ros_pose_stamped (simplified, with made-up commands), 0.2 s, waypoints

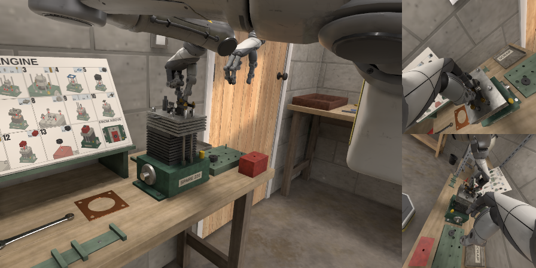R 572 -267 341, 0 1 -100, 27 96 1, 61, tips 12 12 134, 25 90 136, 7 90 136, -11 44 72. L 614 -28 295, 0 0 -100, -100 6 0, 2, tips 16 -37 134, 17 -64 135, 7 -48 70, -11 -45 62. Base. Camera 43 511 422, 64 -71 -29, -73 -68 6
right_pose: {position: {x: 0.5720, y: -0.2675, z: 0.3412}, orientation: {x: 0.136, y: 0.991, z: 0.004, w: 0.001}}
right_gripper: {position: 0.0612}
right_thumb: {thumb_x: 0.0123, thumb_y: 0.0124, thumb_z: 0.1342}
right_index: {index_x: 0.0255, index_y: 0.0897, index_z: 0.1356}
right_middle: {middle_x: 0.0072, middle_y: 0.0898, middle_z: 0.1355}
right_ring: {ring_x: -0.0108, ring_y: 0.0436, ring_z: 0.0717}
left_pose: {position: {x: 0.6136, y: -0.0277, z: 0.2945}, orientation: {x: 0.687, y: -0.727, z: 0.000, w: 0.002}}
left_gripper: {position: 0.0023}
left_thumb: {thumb_x: 0.0164, thumb_y: -0.0372, thumb_z: 0.1341}
left_index: {index_x: 0.0171, index_y: -0.0637, index_z: 0.1352}
left_middle: {middle_x: 0.0071, middle_y: -0.0476, middle_z: 0.0703}
left_ring: {ring_x: -0.0107, ring_y: -0.0450, ring_z: 0.0622}
base: {forward: 0.0000, left: 0.0000, turn_left: 0.000}

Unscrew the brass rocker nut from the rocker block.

right_pose: {position: {x: 0.5720, y: -0.2666, z: 0.3415}, orientation: {x: 0.135, y: 0.991, z: 0.004, w: 0.001}}
right_gripper: {position: 0.0615}
right_thumb: {thumb_x: 0.0124, thumb_y: 0.0121, thumb_z: 0.1342}
right_index: {index_x: 0.0255, index_y: 0.0898, index_z: 0.1356}
right_ring: {ring_x: -0.0108, ring_y: 0.0436, ring_z: 0.0718}
left_pose: {position: {x: 0.6128, y: -0.0267, z: 0.2946}, orientation: {x: 0.547, y: -0.837, z: -0.001, w: 0.002}}
left_gripper: {position: 0.0021}
left_thumb: {thumb_x: 0.0166, thumb_y: -0.0374, thumb_z: 0.1340}
left_index: {index_x: 0.0171, index_y: -0.0642, index_z: 0.1356}
left_middle: {middle_x: 0.0070, middle_y: -0.0477, middle_z: 0.0708}
left_ring: {ring_x: -0.0107, ring_y: -0.0450, ring_z: 0.0626}
base: {forward: 0.0000, left: -0.0001, turn_left: -0.001}
